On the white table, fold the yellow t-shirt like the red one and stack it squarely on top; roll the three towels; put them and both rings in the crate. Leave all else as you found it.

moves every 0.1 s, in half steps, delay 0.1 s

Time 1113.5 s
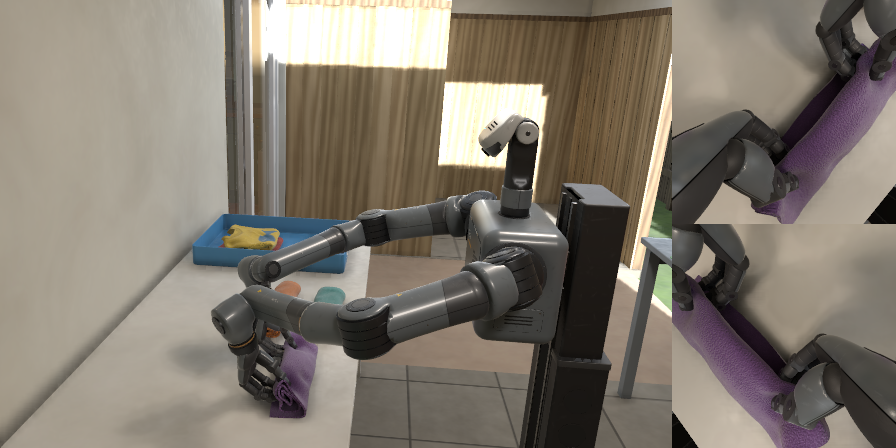C518 R477693582580559495442577476005t517538623i525558625m506559624r487553621e530625634 L474692542581559495555422469009t518467623i525441624m506441624r487445621e517623481

hold
R502506502501500506500 L502506498501502506500
R504512502501500512500 L502512498501502512500
R504514502502500514500 L504514498500500514500
R504512502501500510500 L504512498499500512500t503466484
R500512502500500498500t503523490i499485494m500492497r500502500 L500512498500500498500t502473489i499514495m500506497r500499500
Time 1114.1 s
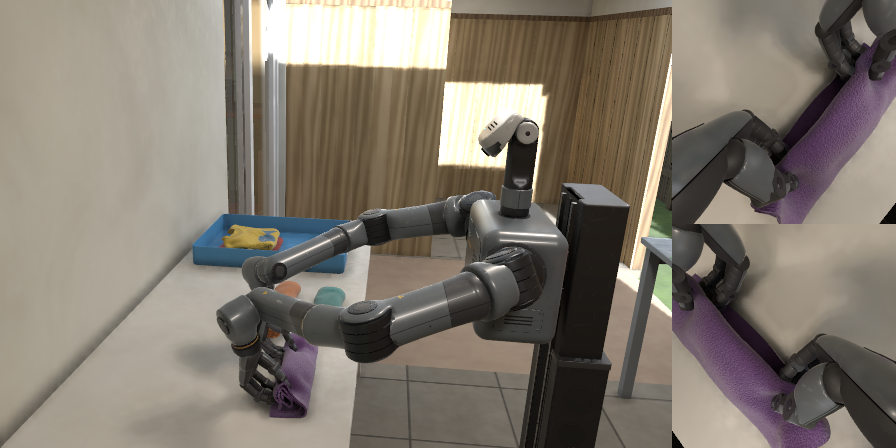C518 R477695582576564495436573476005t517538623i525559625m506560624r487553621e532626638 L474694542576564495560426469009t518466623i525441624m506441624r487445621e518623478

R492510503499500490500t501507498i500495498m500497499r499506500 L494510497499500488500t500489497i500505499m500501500r500495500
R490504503500500502500t499491501i501507500m500506500r499510500 L490504497500500500500t499505500i501494501m500493501r499489500e497496506
R490500503502500520500t499495501i500501500m500502500r499507500 L490500497500500520500t499501500i500498500m500496501r499494500e505482473
R494496503503500530500t499490501i501506500m500508500r499509500 L494498499501500530500t498505499i501493500m500489501r499492500e512482458
R494494501503500530500t499495500i500502500m500505501r500503500 L496496500501502530500t498500499i500497500m500493501r500497500
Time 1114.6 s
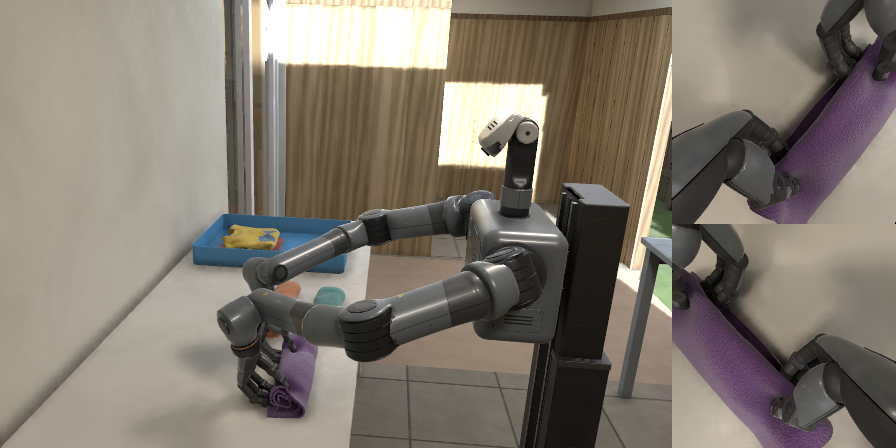C518 R475696583573568495433571477013t517532623i525563625m506561624r486561621e532626638 L473695542573568496564429469016t518471624i525437625m506440624r486438621e518622477

R492494501501500526500t499490499i501508499m500511500r499507500 L494496501503502526500t498506499i501492499m500488500r499493500
R492496501500500522500t499495499i500501500m500502500r500502500 L492498501502500522500t499503500i500496500m500493500r500497500
R494496501502500520500t500491499i501505500m500505500r499507500 L492496501502500520500t499509500i501492500m500493500r499493500
R494494501502500520500t500497500m500502500r500504500 L494494501500500520500t500507500i500497501m500497501r500496500
R494494501500500522500t501494501i501509500m500508500r499509500 L494494499500500522500t500511499i501494500m500493500r499492500
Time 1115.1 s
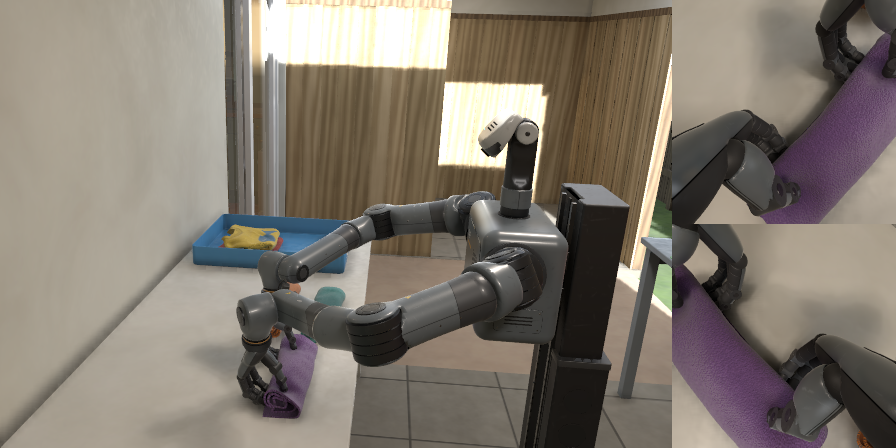C518 R473695583555583497418553478031t516522623i525568625m506569624r486568621e536625647 L470694542556583496578446467032t516477623i526429625m506428624r485430621e521619469

R494492501501500524500t500499501i500504500m500503500r500504500 L494494501503500524500t501503500i500499500m500498500r500497500
R496492500503500524500t500495500i501507500m500507500r499508500 L496492500503500524500t501505501i501494500m500494500r499493500
R496492502502500522500t500491500i501510500m500510500r499510500 L496492500500500522500t501507501i501490500m500491500r499490500
R498496500502500514500t500491500m500510500e507496511 L498494500502500514500i501491500m500492500
R498498500
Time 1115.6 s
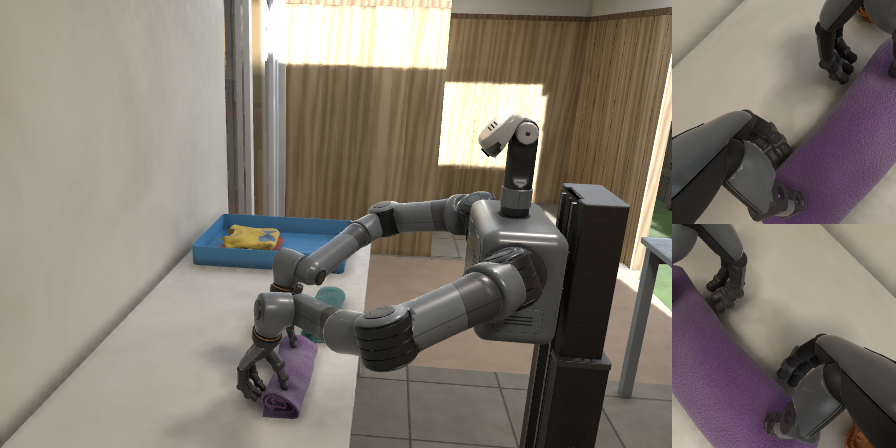C518 R471693583537593498409535478049t517514624i527579625m506579625r484580621e540625654 L468692542537593497587464467052t517488624i527420625m506419625r484420621e524618463

Rr500502500 L500500500500500500500
hold
L500500500
hold
hold
hold
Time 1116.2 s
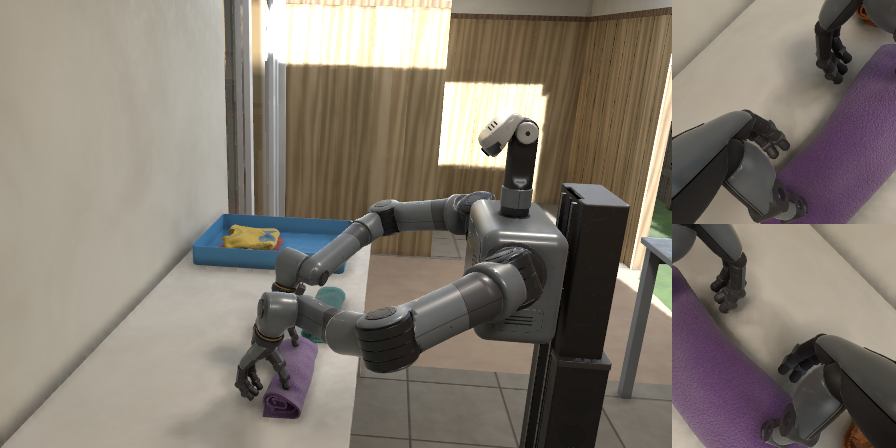C518 R471693583535594498408533478060t517508624i527585625m506585625r484585621e540624654 L468692542535594498588466467060t517492624i527415625m506415625r484414621e525618462

R508486499499502508500t500499500i500501500m500501500r500501500 L502488500501502508500t500501500i500499500m500499500
R516474498500506516500t500497500i500503500m500502500r500503500 L506474499502506516500t500503500i500497500m500497500r500498500
R520468498502508518500t500495500i500505500m500505500r500505500 L510466499502508518500t500505500i500495500m500495500r500495500
R522470498502506518500t500498500i500502500m500502500r500502500 L512470497502506520500t500503500i500497500m500497500r500497500
R522484498502504522500t500494500i501506500m500507500r499506500 L516484496502504522500t500507500i501494500m500493500r499493500
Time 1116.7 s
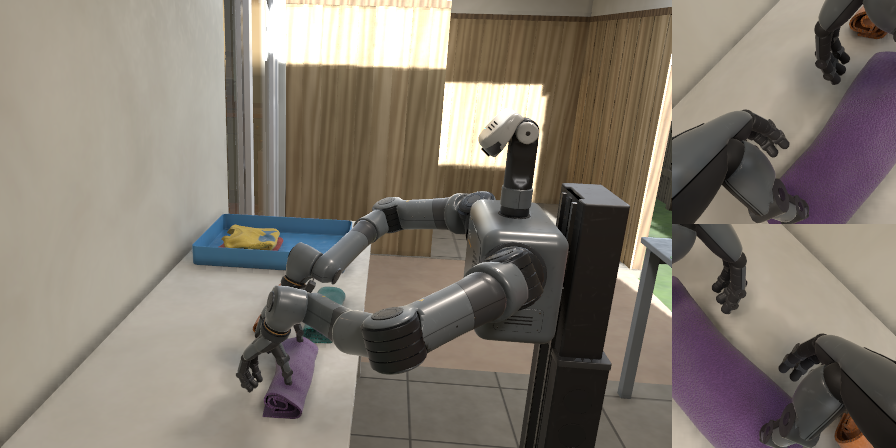C518 R473688583524597497404523482067t516505624i527589625m506589625r484589621e543623658 L469687542524597498590477463068t517495624i527411625m506411625r484411621e527616459

R526498497505502524500t500497500i500503500m500503500r500503500 L524496497503502524500t500503500i500497500m500497500r500497500
R528502497505500526500t500492500i501507500m500507500r499507500 L530502499503500526500t500508500i501493500m500492500r499492500
R530502497503500528500t500497500i500503500m500502500r500503500 L530502497503500528500t500503500i500497500m500497500r500497500
R530504499503500528500t500493500i501507500m500507500r499507500e526512519 L530502497503500528500t500508500i501492500m500492500r499492500
R528506497503500528500t501497500i500503500m500503500r500503500e526518515 L528504497503500528500t500504500i500496500m500496500r500496500
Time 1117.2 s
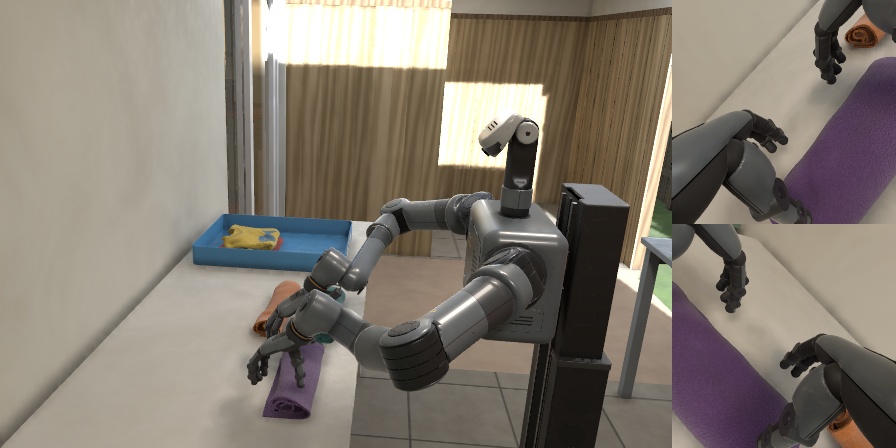C518 R480687582500600500401500484081t516498624i528595625m506595625r483596621e550626664 L474686541500600500592500462083t517503624i528404625m506404625r483404621e534618451

R520510498503500528500t501493499i501506500m500508500r499508500 L522510498503500528500t500507499i501494499m500493500r499493500
R516518498505500530500t500497500i500503500m500504500r500503500 L516518498503500530500t500503500i500498500m500497500r500497500
R514520498505500532500t500494499i501506499m500507500r499506499 L514520500503500532500t500504499i500495499m500495500r500495500e525538491
R512520499503500532500 L512522501503500532500e523538493
R508520501502498522500 L508518499503502524500
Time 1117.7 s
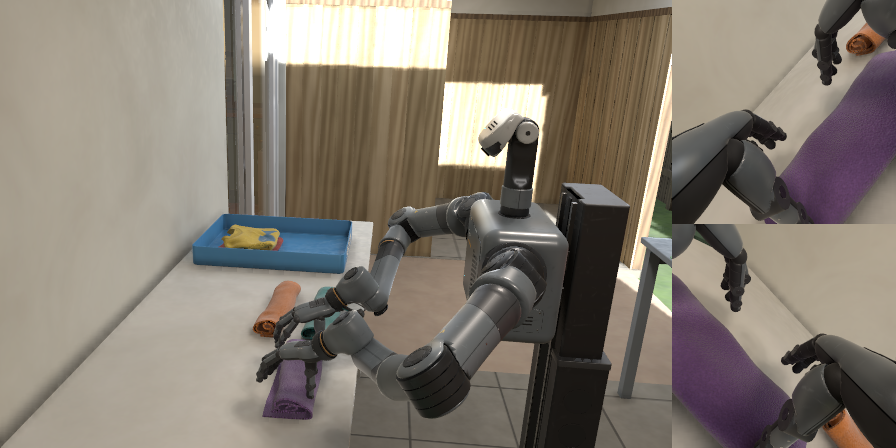C518 R484690582472596503405473484096t517490623i529604624m506605625r482604621e557633666 L479689541473596503589526462096t517510623i529396624m506395625r482395621e542627447

R504518500502498514500t500499500i500501500m500500499r500501500 L506516499502502514500i500499500m500500499r500501500
R502516500501500508500m500500499 L502516500501500508500r500500499
R500516500501500506500t500504501i500497501m500498500r500496500 L500516500501500506500t500498501i500504501m500502500r500502500
R496510500500500504500t500508502i500499501r501493500 L496510500t500497501i500502501r501506500
R492506501t500515503i500495502m500496501 L492508499t501487504i500505502m500505501r501507500
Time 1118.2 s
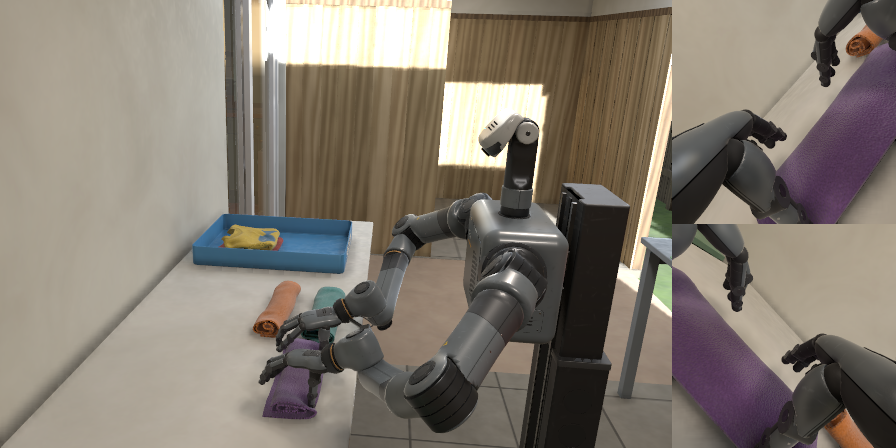C518 R484694582462592504409463483096t516489622i529604624m506605624r482603621e560639666 L479693541462592504585537462096t516512622i529399625m506395624r482395621e545633446

R488508503t500505501i500495500m500495500 L486510500t501495501i500501499m500505500r500504500
R484508504t501504500m500495500r500495500 L484510500t501494501i500503499m500505500r500505500
R486508502t501501499i500497499m500495500r500495500 L486512500500500500500t501495500i500502499m500504500r500505500
R486510504500500498500t501503500i500496500m500493500r501494500 L488512499t501491501i500504500m500507500r500505500
R488510503t501505500i499495500m500495500r501494500 L488512499t501493501i499505500m500505500r500505500
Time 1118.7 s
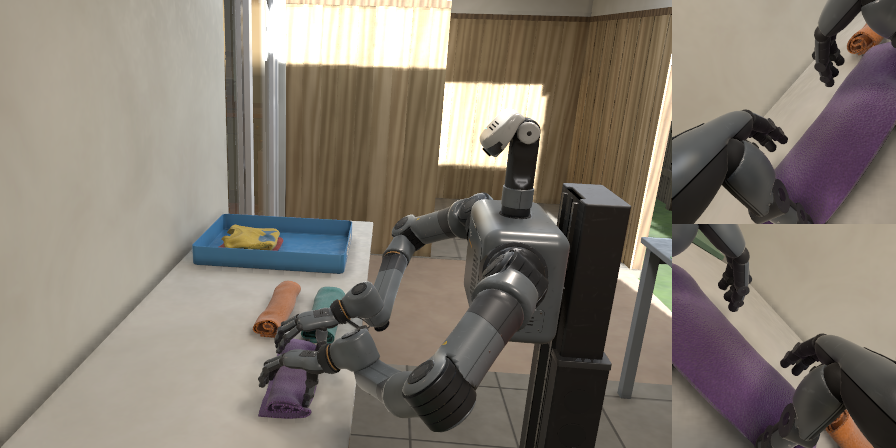C518 R482695582462593504409464483084t516497623i528597625m506598625r483595621e560639665 L477693541463593504585536462087t516506623i528403625m506402625r483405621e544633447

R488510503t501509500i499492500m500494500r501494500 L488514501t501492500i499507500m500506500r500505500
R490512503t501511500i499490500m500495500r501494500 L490514501t501488500i499510500m500505500r500505500
R490512501t501508500i499494500m500493500r501494500 L490514499t502487500i499506500m500507500r501507500
R492510501t501506500i500495500m500489500r501495500 L490514499t502488501i500505500m500511500
R492510501500500502500t501506501i500495500m500488500r500495500 L492512499t502493501i500505500m500512500r501507500
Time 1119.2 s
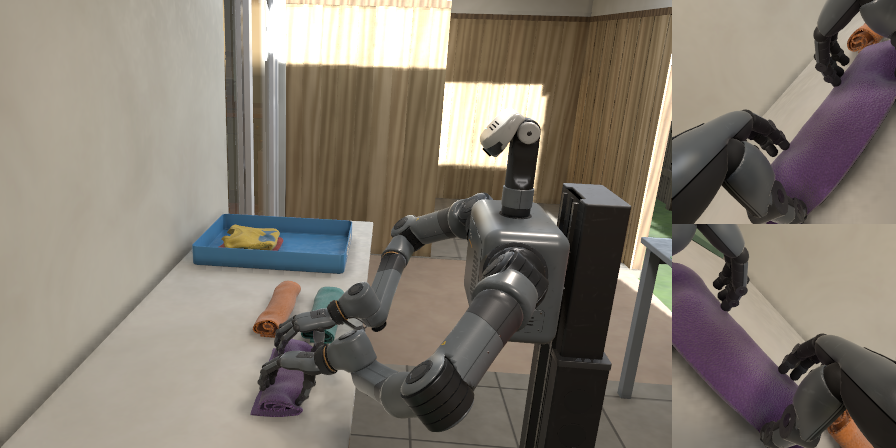C518 R481696582463593504408464483064t516507623i527586625m506588625r484586621e559639665 L476695541463593504585536462063t516492623i527414625m506412625r484414621e543634448

R494510503500500504500t501506501m500495500r500495500 L494512499m500505500
R496510502501500506500t501507501i499493500m500495500r500495500 L496512498500500504500t501495500i499507500m500505500r501507500
R496510502501502506500t501509500m500495500r500495500e500504498 L496512498501500508500t501492500m500505500
R496510502501502506500t500505500i499493500r500495500 L496512498503498508500t501495500i499507500r500505500
R496510500501500508500t500503500m500495500r500495500 L498512498503500508500t501497500m500505500r500505500
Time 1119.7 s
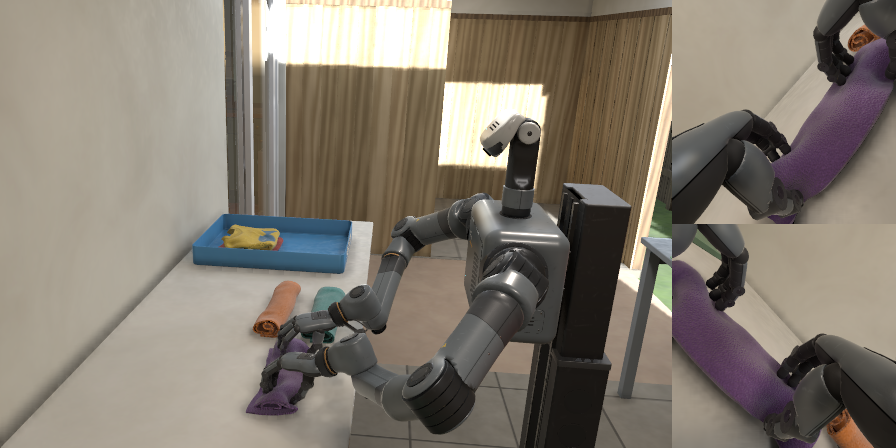C518 R480696582460591505409461483043t516517624i526578625m506576625r485578621e559640664 L476695541460591504584539462043t516482623i526422625m506424625r485422621e544635448

R498508500501500508500t500505500i500495500m500495500r501493500 L498510498501500508500t501497500i499505500m500505500r500505500
R500510502501500508500t501503500i499495500m500495500r500495500 L498510498501500510500i499506500m500505500r500505500
R498510502501500510500t501504500i499494500m500495500r500495500 L498510500501500510500t501497501m500505500r500505500
R498508502t501503500i499494500m500496500r500496500 Lt501498501i499505500r500505500
Rt501503501 L496510498t501497501
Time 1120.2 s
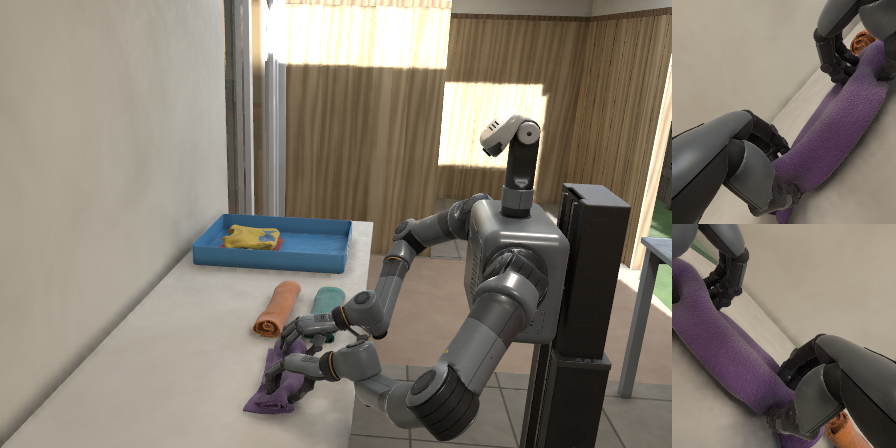C518 R481696582453588505413454482031t516523623i526571625m506570625r485570621e560642664 L476695541453588505581545463030t516476623i526429625m506431625r485430621e546637448

Rt501502500i500497499r500497500 Lt501494499i500506499m500503499r500505500
Rt502514496i499490497m500494498r501493500 Lt502483496i499512497m500507498r501507500
Rt503524492i499484495m500491497 Lt503480494i499515496m500509498
Rt502518495i499488497m500493498 Lt502488496i499510497m500506498r500505500
Rt501509498i499493498m500496499r500497500 Lt501495499i499506499m500504499r500504500
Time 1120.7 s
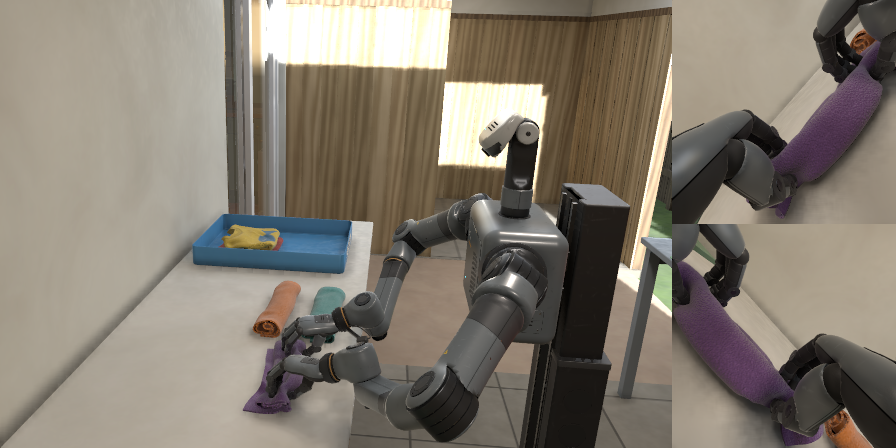C518 R480697582452588505413454482013t517534621i525563623m506564624r486562621e561643664 L475696542453588506581546462014t517466622i525436624m506436624r486438621e546638448

Rt501504500i500495500m500497500r500497500 Lt500499500i500505499
Rt501501501i500496500m500498500 Lt500500501i500503500m500502500
Rt500500501r500497500 Lt500501501r500503499
Rm500497499r500497500
Rt500501500m500497500r500497500 Lt500501500m500503499r500503499
Rt500500499i500497500m500498500 Lm500503500
Rt500499500r500498499
Rr500498499
Lt499501500i500502499
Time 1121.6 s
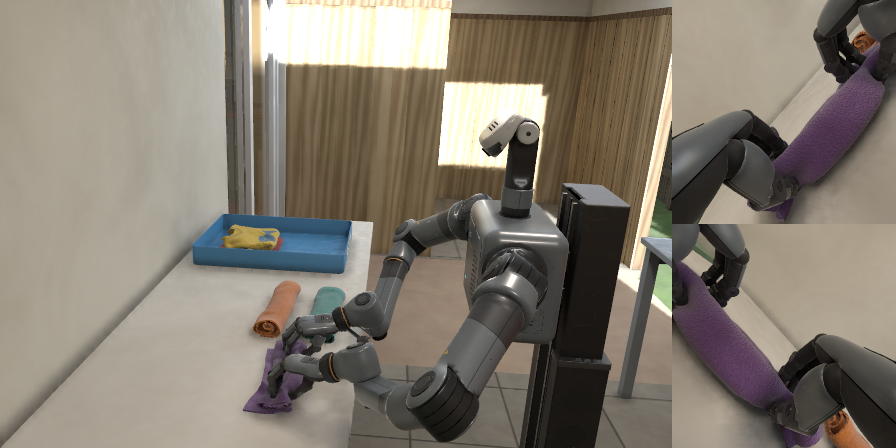C518 R480697582452588505413454482017t517529623i525563625m506563625r486558621e561643664 L476696542452588506580546463018t517470623i525435625m506437625r486442621e546638448

hold
Rt500506499i500495499m500497499 Lt500495499i500505499m500503499
Rt501517495i499489496m500494498 Lt501484495i499511497m500506497
Rt503529489i499483493m500491496 Lt503473490i499518494m500510496
Rt504532486i498480492m500489496r500498500 Lt503469487i498520493m500511496
Lr500502500
Rr500497500 Li498520492m500511495r500503500
Rt504528487i498480492m500489495r500496499 Lt504472487m500512495r500504500
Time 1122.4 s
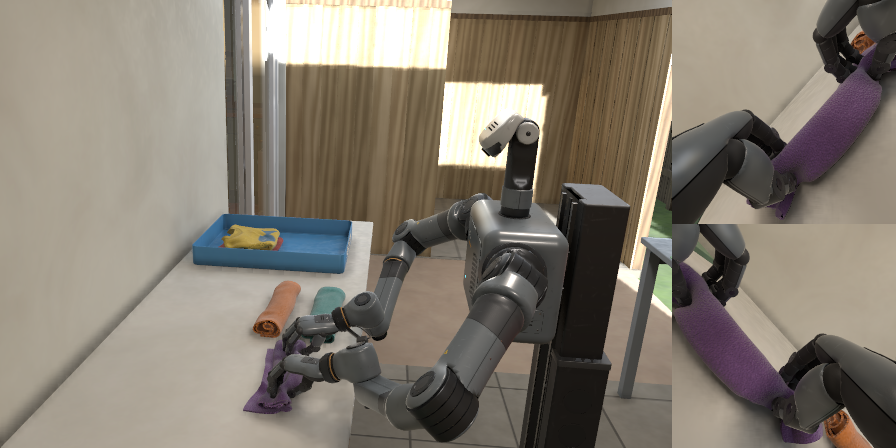C518 R480697582452588505413454482009t516535622i525561624m506561625r486558622e561643664 L476696542452588506580546463010t517464622i525438625m506438625r486442622e546638448

Rt504529487i498479492m500488495 Lt504471487i498521492
hold
R502504504500500496500 L502504496500498496500m500512495r500503499
R512500503499500490500i498478491m500487495r500496499 L511500495499498490500m500513495r500504499
R520496502500502486500t505530486 L519496494498498486500i498522491r501507497e495478492
R524492499500502484500 L523492493496500484500t504471486
R524490499498500482500r500496499 L523490493496500482500t504470486
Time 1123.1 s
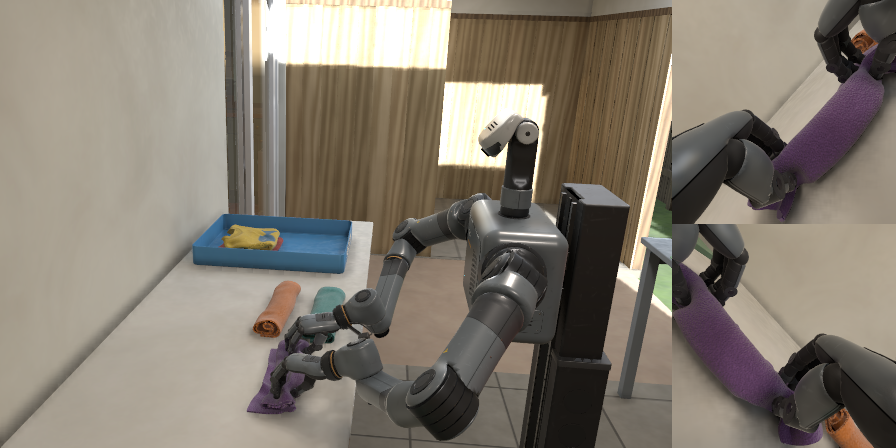C518 R483696582457590504411458483008t516535622i525560625m506560625r487556622e561641665 L478695541457590505583542463009t517464622i525438625m506439625r487444622e546636447

R520484500498500480500 L520486496498500480500m500512495
R516480502500500478500t505531486 L516480496498500478500
R514478500500500478500i498479491m500488495 L512478497496500478500m500512495
R512478501498500478500r500497499e489468507 L512478497496498478500
R514478500498500478500i498478491e489466507 L514478496497498476500m500512495
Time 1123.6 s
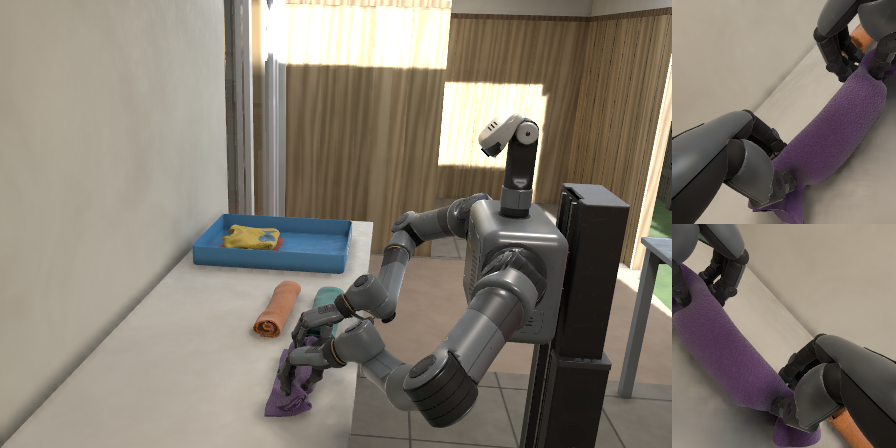C518 R488692581473596503405474483008t516535622i525559625m506559625r487555622e560636667 L484691541473596503589526462009t517465622i525439625m506440625r487446621e544629445

R510480501497500476500t505532485m500488495r500497499 L510480497497500476500i498521492
R498484502497502476500r500497499 L498484498495500476500
R488486503497502474500t505533485r500497499 L486486500495500476500t504469485m500512495
R482488504497500474500r500497499 L482488500497500474500t504468485i498521491
R482490504497500474500m500488495r500497499 L482490500497500474500m500512495
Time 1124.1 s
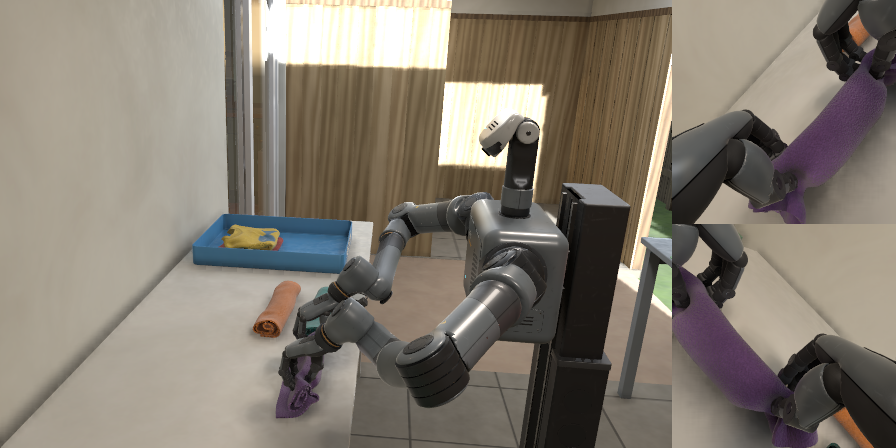C518 R490688581495600500401495484008t516534623i524558625m506558625r487554622e556629667 L485687540494600500592505462009t517465623i525440625m506441625r487447620e540621446

R484490504499500474500t505534484i498479491 L482490500497500474500i498521491
R480490504499500474500 L480490500497500474500
R472494505497498474500r500497500 L472494499497500474500
R464498506497498472500t505535484i498479491 L464500500495498472500t504467485i498521491
R460500506497498470500 L462500502495498472500
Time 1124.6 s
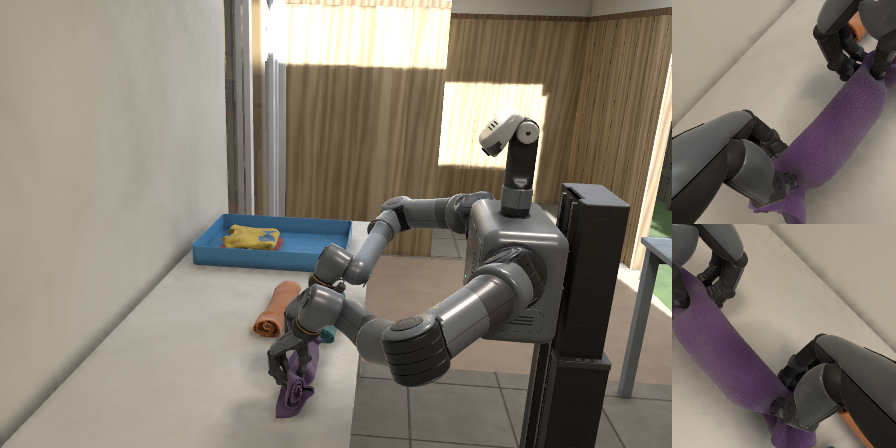C518 R486686581518598498403517483007t516533623i524557625m506557625r487553621e550624664 L481685541518598498591482462009t517466623i525440625m506442625r487447620e534616451

R460500506497498470500m500489495e464482470 L462500502497498472500m500512495e466488538
R460500506497498472500i498479491r500498499 L462500500497498472500i498521491
R464502506497498474500t505536483m500489495 L464502500497498474500
R468508505497500476500r500498499 L468508501497500476500t504466484
R472514505498500480500m500489495 L472514501498500480500
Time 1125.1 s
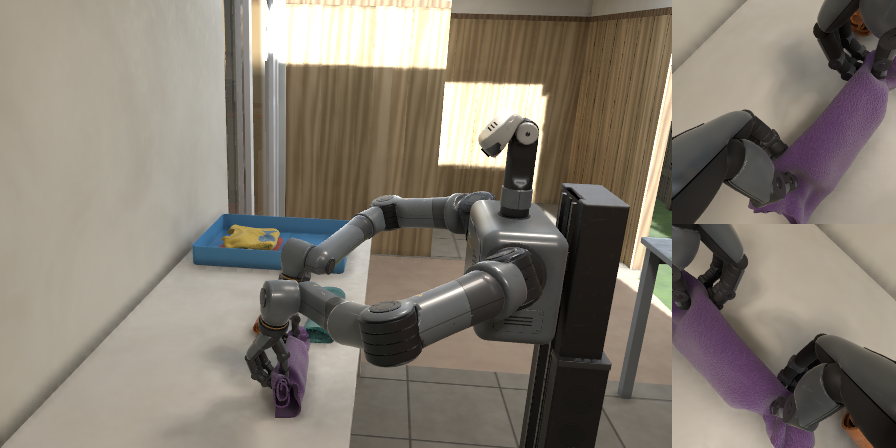C518 R476686582543590496411541481007t516533624i524556625m506556624r487551622e541621656 L472686542543590496584459464008t517466623i525441625m506442624r487447620e525614462

R474516505498500482500 L474516501498500482500
R476516505498500482500 L474518499498500482500
R476518505500500480500 L474518499498500482500
R474518505500498480500t506537483r500498500 L474518499498500480500
R474518505498498482500 L474518499496500480500
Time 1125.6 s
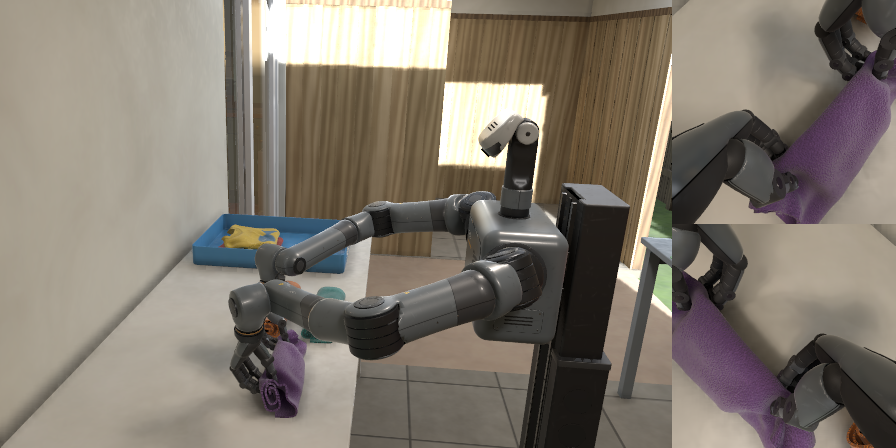C518 R470691583558581494420556481007t516533624i524556625m506555624r487551621e534623645 L466690542558581495575444465008t517466623i525441625m506442624r487447620e519618473

R480514504498500484500 L478516500496500484500
R490508505i498479490m500489495
hold
hold
hold
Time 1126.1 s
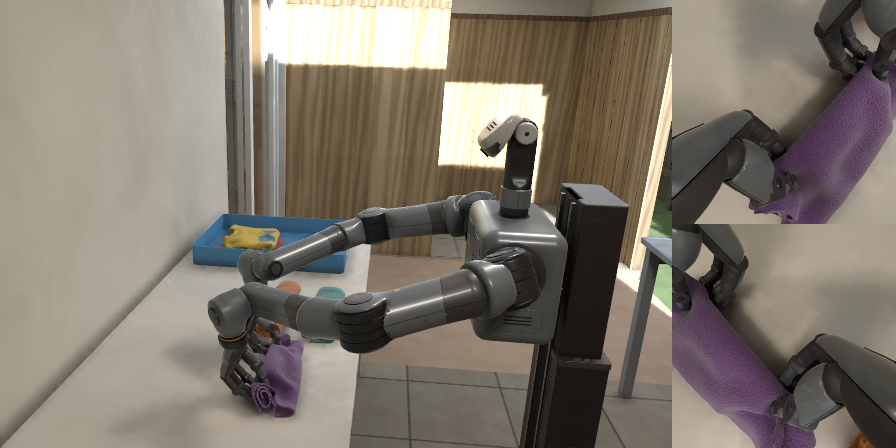C518 R466693583567574493426564480006t516533624i524556625m506555624r487550622e530625636 L462693543567574493568435466008t517466623i525441625m506442624r487447620e516621482

L498500498500500500500
R496502502 L496502498
R492504503500500504500 L490504497500500504500
R488504503501500508500i498479491 L486504498501500510500t504469487i498519493m500511496
R489500505502500514500t504529489i499485494m500493497r500501499 L490502499502500516500t502476491i499515495m500509497r500501500
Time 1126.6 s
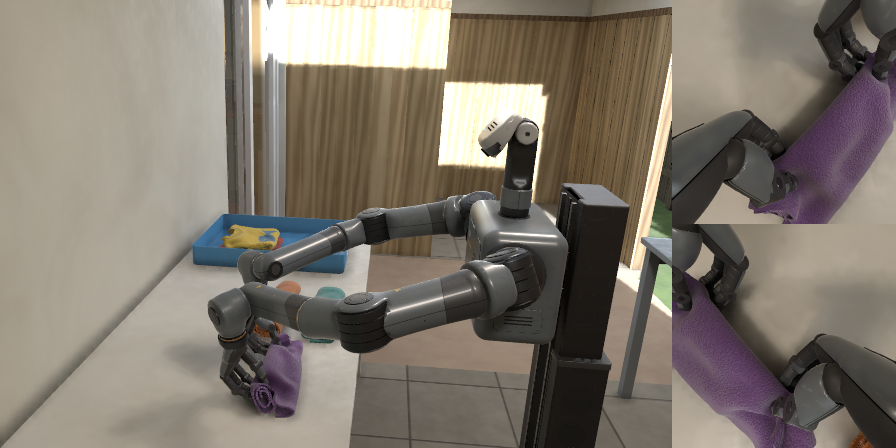C518 R465694583565575493425563480006t516533624i524556625m506555624r487550622e530625635 L461693543566575493569436466008t517466623i525442625m506442624r487447620e516621482

R492496505502500520500t502513497i500496498m500500499r499507500 L492498499502500520500t502478492i499513495m500508497e509488471
R496494504502500522500t501502499i500503499m500504500r499508500 L494496499502500522500t501483495i499509497m500505498r500498500
R496494502503500524500t501502499i500502499r499507499 L494494497502500522500t500493498i500503498m500500498r500495500
R494498503505500526500t501498499i500504499m500505499r499509499 L494498497501500526500t500502499i500496499m500495499r499491500
R492500503505500528500t500500499i500501499m500502499r500505500e516494532 L492498499501500528500t499500500i500499499m500498499r499494501
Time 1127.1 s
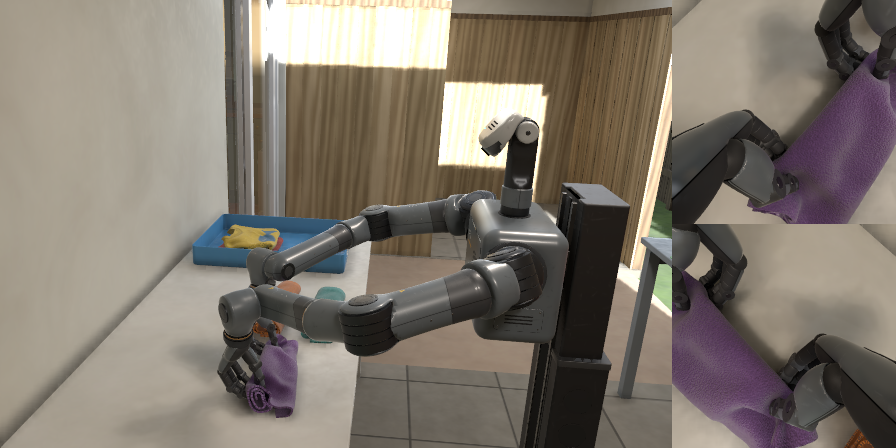C518 R463694584552586495415550481013t517532624i525562625m506561625r486558621e533624642 L459693543552585495579450465011t517468624i525440625m506441625r487445620e518619476

R492500501503500530500t500495499i501505499m500507499r499507500e516494532 L494500501503500530500t499505500i500495499m500494499r499490501
R492498501501500530500t500497500m500504500r500503500 L494500501503500530500t499503500i500497499m500496499r500495500
R492498501503500532500t500491499i501509499m500507500r499507500 L492498501503500530500t500508499i501491499m500491499r499491500
R492498501503500530500t500491500i501506500r499506500 L492498503503500530500t500508500i501492500m500493500
R496500500502498518500t500492500i500503501 L496500502m500496500
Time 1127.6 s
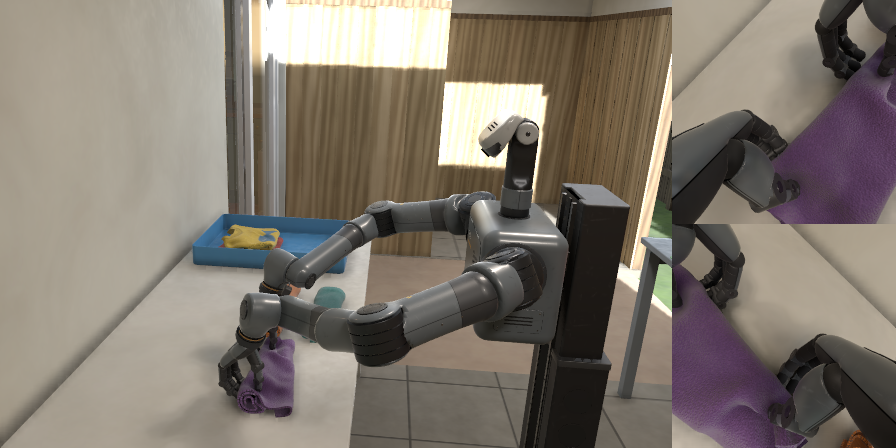C518 R460694584526596498405525482026t517526623i526569624m506568624r486567621e538624650 L456693543527596497590474464026t516474624i525432624m506432624r486433621e522619467

Rt500497500 L498500500503500506500t500501500i500500501
hold
Rt499501500 Lt500496500i500499500r500502500
Rt499501501 Lt501492499i500501499m500501500r500504500
Lt501490498i500503499m500502500
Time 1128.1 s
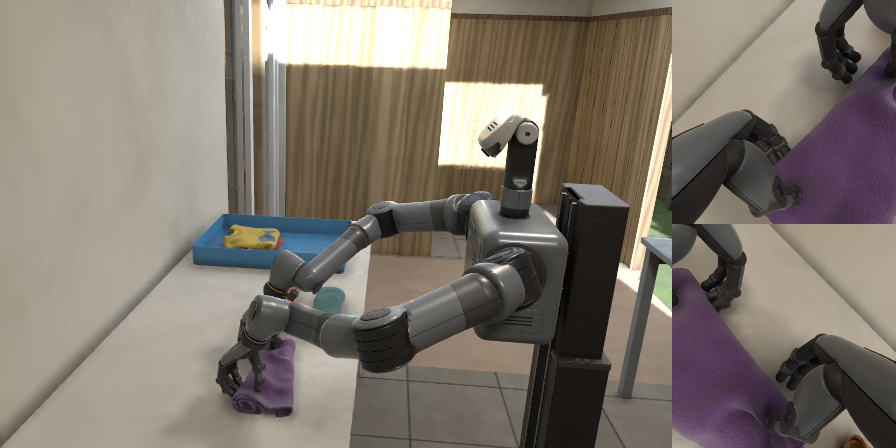C518 R459694584519598499403518481036t517520623i526572625m506571624r485572621e539625652 L455693543519598498591482464035t517478623i526427625m506428624r485429621e523620465

Rt500502501
Lt500497500i500502500
Rt500502500 Lt500500501r500501500
Lt500502501i500499500
Lm500501500r500502500
R500498500 L500498500
R504488502500500498500 L502490500t500502500r500501500
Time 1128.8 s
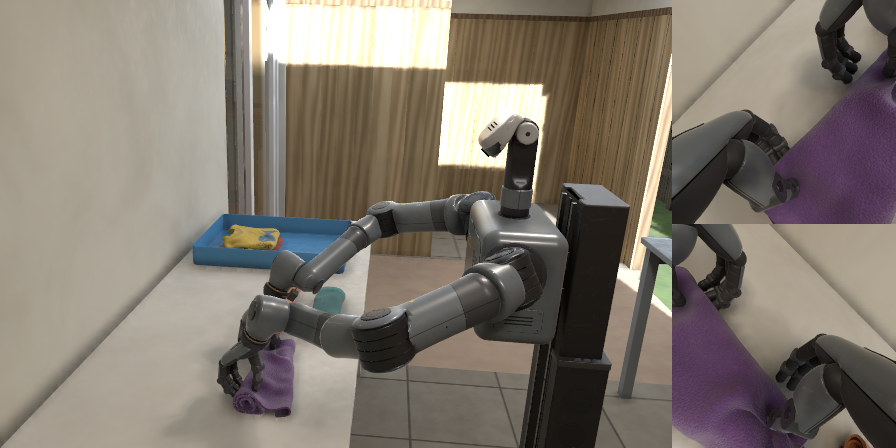C518 R459694584519598499403518481033t517522624i526572625m506571624r485572621e539625652 L455693543519598498591482464026t517471623i526429624m506429624r486433621e523620465

R506476501497500494500t499500500m500501501r500501500 L504478500t499504500m500499500r500497500
R508468503497500492500t500499500 L506470499t499507501i500498501m500497501r499493500e499476494
R509468505499500494500 L506468499e499474494
R511478505502500504500 L508478499499500508500t500504500m500498500e507490487
R512492503502500518500t500501500r500499500 L510492499500500518500i500501500r500499500
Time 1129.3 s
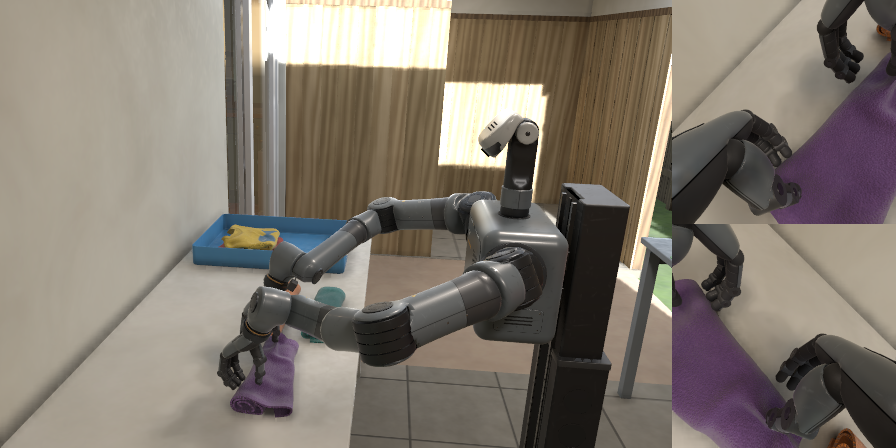C518 R460689585523597497404522481034t517522624i526572625m506572625r485573621e539622653 L456688543519598498591482464033t517477624i526427625m506428625r485429621e523616464

R515500504503500526500t500501500 L512500499503500524500i500501500
R516502502503500528500m500499500 L512502499503500526500
R514502502503500528500 L512502499503500526500m500501500
R515502504503500528500i500499500r500499500 L512502499503502526500t500499500r500501500
R515502504503500528500 L512502499503500528500
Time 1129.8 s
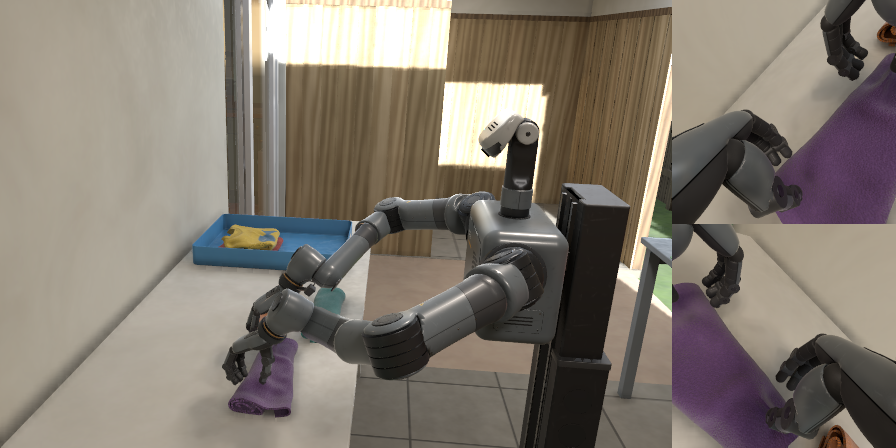C518 R463687586501600500402501482033t517522624i526572625m506572625r485572621e545624660 L458686543498600500593502464036t517479623i526428625m506427624r485427621e528619458

R515504504503500526500e526518517 L512504499503500528500i500501500
R510510501502500520500e519518510 L510508499502500518500
R506518501501500512500t500501500m500499500e512518503 L504514500501500508500
R502524500501500508500e508518499 L502520502500500504500
R502524500501500506500i500499500 L502522500m500501500
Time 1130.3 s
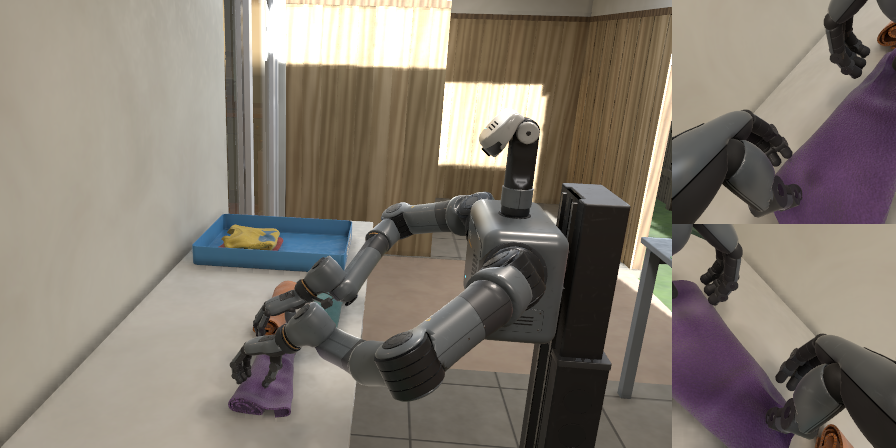C518 R466689587481598502403482482032t517522624i526571625m506571625r485571621e551630663 L460688543479598502591520464034t517478623i526428625m506428624r485428621e533625454

R504524500501500506500 L504520500500502502500
R504520500501500506500t500499500i500501500m500501500r500501500 L504518500t500502500i500498500m500498500r500498500
R506516499500500504500t500496500i500504500m500503500r500503500 L504514500500500504500
R506510499t500498500i500501500m500501500r500501500 L504508500
R508508501500500502500t500492500i500505500m500505500r500505500 L506504499500500504500t500503500i500496499m500497500r500497500
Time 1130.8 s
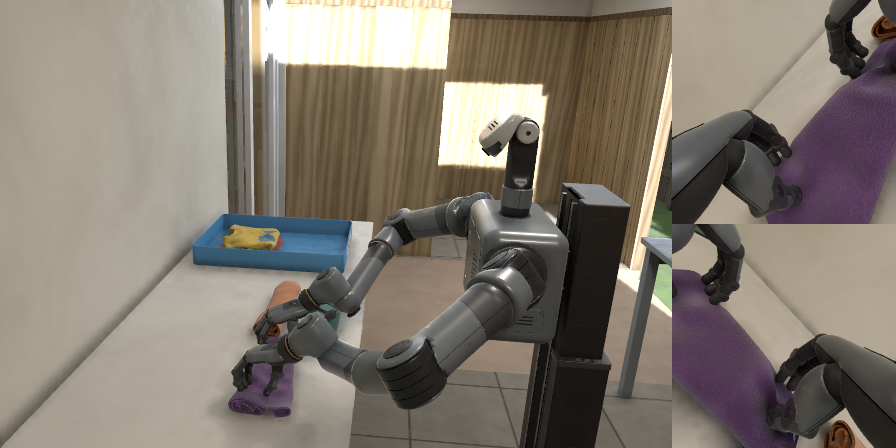C518 R466694586476597502404477481031t517523624i526571625m506571625r485571621e553634663 L460693543477597502590522463035t517479623i526427625m506428624r485427621e534629454

R510508501t500495500i500501500m500500499r500501500 L506502499500500504500t500502500i500498499m500498500r500499500
R510508501t500488500i501505500m500505500r500505500 L506504499500500504500t500505500i501494499m500495500r500495500
R510506499500500500500t500490500i500501500m500500499r500500501 L506504499500500504500t500502500i500497500m500498500r500498500
R508508499t501484500i501507500m500506500r500505500 L506504499t500505500i501493500m500495500r500495500
R508508501t501488500i500501500m500501500r500501500 Lt500502500i500497501m500499500r500498500
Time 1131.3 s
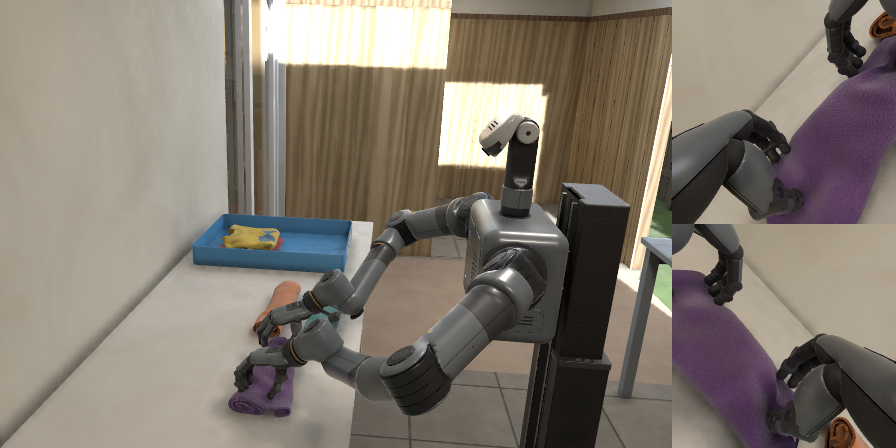C518 R468694586474597502405475481039t516520623i526576625m506576625r485577621e554635664 L462694543473596503589526464046t517484623i527421624m506422625r485422621e536631453

R508508501t501483500i501506500m500506500r499506499 L504500500t500505500i501494500m500496500r500495500
R508510501t501486500i500501500m500502500r500501500 Lt500502500i500498500m500499500r500498500
R510510501t501481500i501506500m500507500r499506500 L504502500t500505500i500495500m500495500r500495500
R510512501i500502500m500503500r500503500 L504502500t500502500i500501500m500498500r500499500
R510512501t501479499i501507500m500508500r499508500 L504502500t500505500i500499500m500495500r500496500
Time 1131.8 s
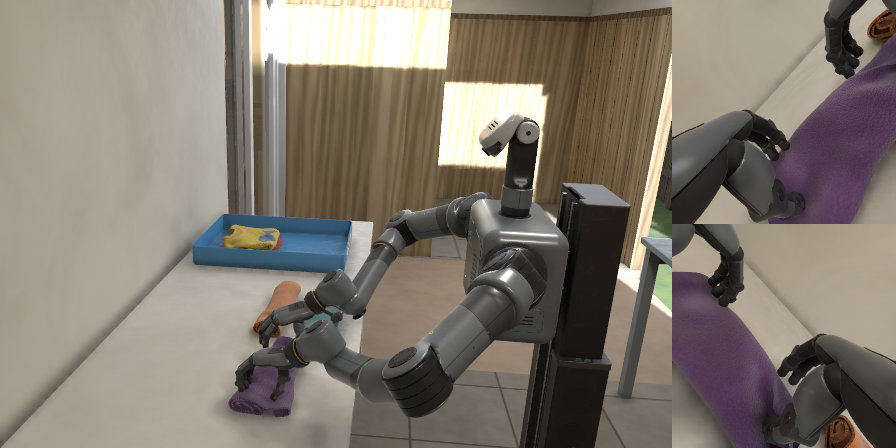C518 R470694586474597502405475481054t517511623i527581625m506581625r484581621e555635664 L463694542473596503589526464055t516488623i527415624m506418625r484418621e537631453

R510514501500500498500t501477497i501509500m500509500r499510500 L502502500t500505500i500499500m500497500
Rt501478497m500508500 Lt500505500
Rt501482497 L500502500t500504500
Rt501487497r500501500 Lt500504500
Rt501491497
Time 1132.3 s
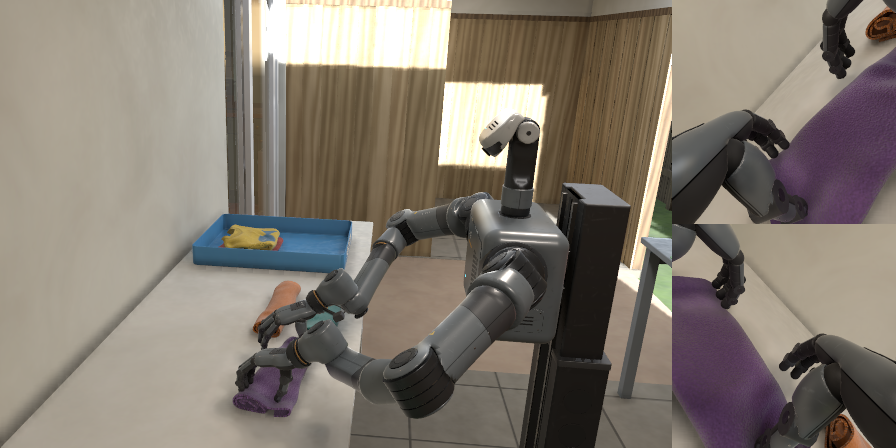C518 R471694585475597502405476481082t517494623i528592625m506592625r483593621e555635664 L464694542473596503589526464063t517493623i527413625m506414624r484414621e537631453

Rt501494498
Rt501496499 Lt500502500
Rt501497499
Rt501499499 Lt499501500
R503514506t501501499 L498498500
R503496506498498502500t501503500 L498486498502502498500
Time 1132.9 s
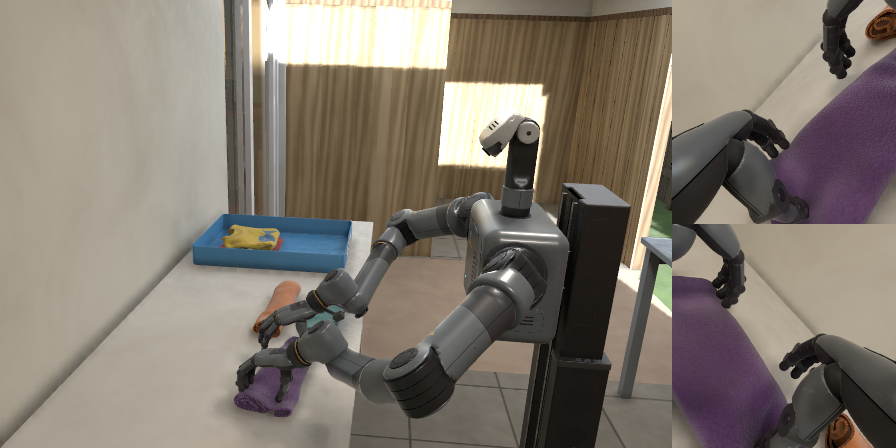C518 R471694585476597502405477481083t517493622i528592625m506593625r483593621e555635664 L464694542473596503589526464065t517494624i527413625m506414624r484414621e537631453

R503476508494496503500t501504501 L498472498504506498500t499500500i500501500r500501500
R501462506492494503500 L498464498506508497500t500498500r500499500e502466484
R502456504492492503500t500503500e510468521 L500460496508508497500
R504452504494492503500t499503501 L499460494508506497500
R503454506494492503500t499503501 L497464492506508497500
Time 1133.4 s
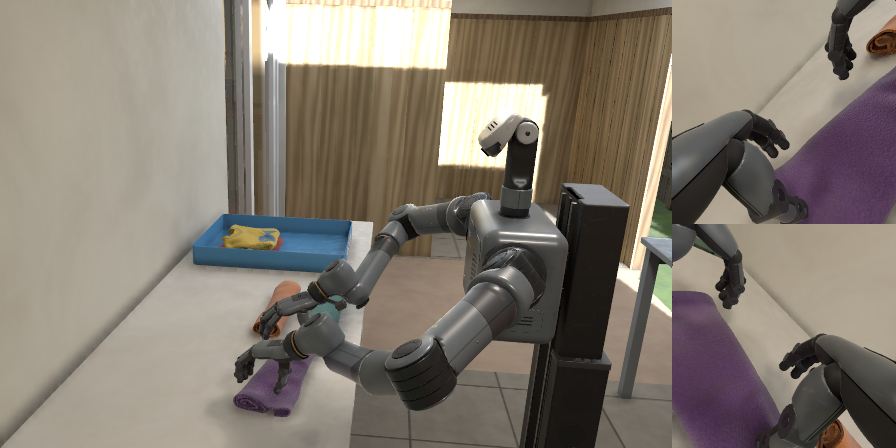C518 R472687587475597497406475478078t518498622i528592625m506593625r483593621e557630668 L464687542475597508588526460063t517493624i527414625m506414624r484413621e537625450

R496468519494482505500 L490478479506518501500
R490484535495472507500 L478492464507528505500
R487494544493468507500 L473500453507532505500r500501500
R487494544493468509500 L472500451509532507500
R487492544493468509500 L473498453509532507500
